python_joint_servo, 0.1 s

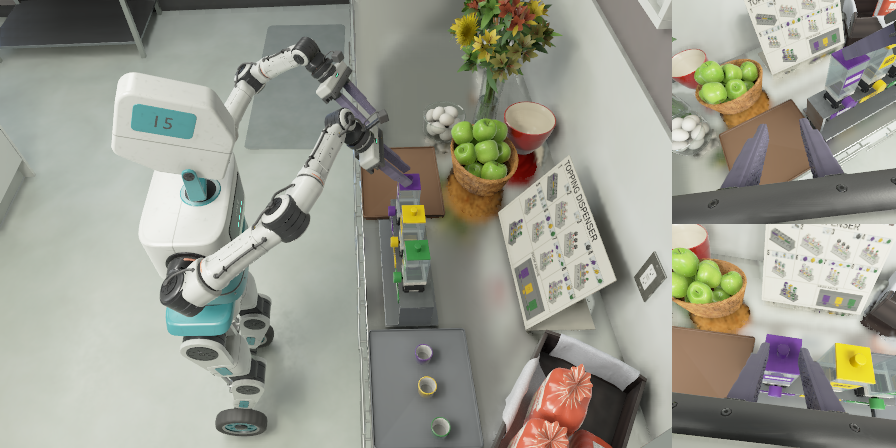R joints 124 -12 -100 59 88 -79 73, 594 117 1218, 66 -1 -75, -1 -100 0, 41. L joints 89 78 -49 111 94 -82 14, 499 338 1241, 67 -27 -69, -37 -93 0, 45. Torso joints 399. Base. Camera 442 -866 2283, -3 61 -79, 100 0 -4
right.servo_j([2.156, -0.218, -1.752, 1.025, 1.529, -1.378, 1.266])
right.gripper.move(0.041)
left.servo_j([1.559, 1.354, -0.859, 1.937, 1.649, -1.438, 0.240])
left.gripper.move(0.045)
torso.move(0.399)
base.move(0.000, 0.000, 0.000)

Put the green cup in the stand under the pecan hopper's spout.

right.servo_j([2.221, -0.115, -1.767, 1.236, 1.542, -1.372, 1.371])
right.gripper.move(0.068)
left.servo_j([1.560, 1.352, -0.859, 1.937, 1.648, -1.440, 0.241])
